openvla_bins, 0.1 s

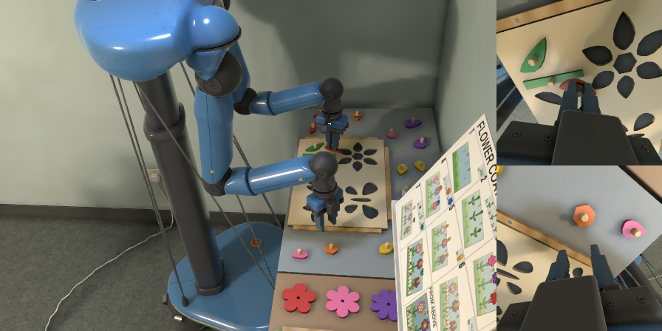R 226 167 1468, 13 75 65, -84 44 -33, 35. L 291 -73 1731, 13 74 66, 83 29 -49, 10. Base. Camera 1185, -13 -75 -65

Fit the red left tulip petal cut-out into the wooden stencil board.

128 128 128 128 128 128 94 118 137 119 125 111 113 1 128 128 128
